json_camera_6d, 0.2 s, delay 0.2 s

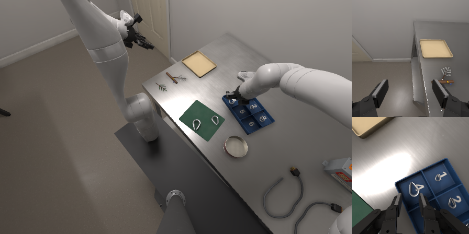R 298 -99 729, 1 7 100, 100 2 -1, 35. L -153 -398 765, 62 -6 78, 58 70 -41, 85. Camera 685, 0 -43 -90
{"right": {"position": [0.298, -0.099, 0.729], "rotation": [0.020, -0.997, 0.071, 1.000, 0.019, -0.012], "gripper": 0.035}, "left": {"position": [-0.153, -0.398, 0.765], "rotation": [0.525, -0.709, -0.471, 0.585, 0.703, -0.405], "gripper": 0.085}}

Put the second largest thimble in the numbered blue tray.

{"right": {"position": [0.237, -0.052, 0.687], "rotation": [-0.108, -0.990, 0.089, 0.993, -0.104, 0.048], "gripper": 0.048}, "left": {"position": [-0.153, -0.398, 0.765], "rotation": [0.525, -0.709, -0.471, 0.585, 0.703, -0.405], "gripper": 0.085}}
